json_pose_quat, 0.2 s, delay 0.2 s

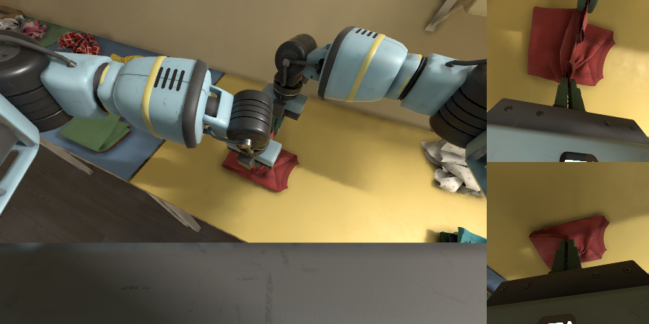R 569 -95 99, -10 9 -99, -48 -87 -3, 3. L 453 -32 101, 24 -10 -97, -48 -88 -3, 4. Base. Head 0 58. Camera 190 0 516, 53 0 -85, 0 -100 0
{"right": {"position": [0.569, -0.095, 0.099], "rotation": [0.029, -0.966, 0.249, 0.058], "gripper": 0.003}, "left": {"position": [0.453, -0.032, 0.101], "rotation": [0.019, 0.960, -0.248, 0.129], "gripper": 0.004}, "base": [0.000, 0.000, 0.000], "head": [0.000, 1.012]}

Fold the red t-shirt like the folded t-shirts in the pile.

{"right": {"position": [0.563, -0.105, 0.093], "rotation": [0.047, -0.966, 0.248, 0.050], "gripper": 0.005}, "left": {"position": [0.448, -0.042, 0.095], "rotation": [0.002, 0.959, -0.250, 0.132], "gripper": 0.006}}
